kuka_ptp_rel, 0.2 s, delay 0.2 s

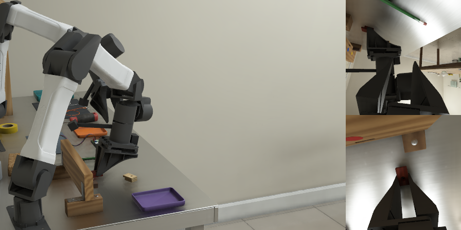R joints 32 29 97 66 83 34, 287 -102 14, -23 0 -97, 4 100 -1, 19. L joints 33 8 103 32 61 -36, 376 19 121, 16 -69 -71, 98 20 3, 40. Camera -150 -1511 593, 41 87 -28, 91 -43 0

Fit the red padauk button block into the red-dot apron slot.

R: PTP_REL {A1 0.00, A2 -0.54, A3 0.01, A4 0.43, A5 0.00, A6 -0.05}
R: GRIP(8.8)
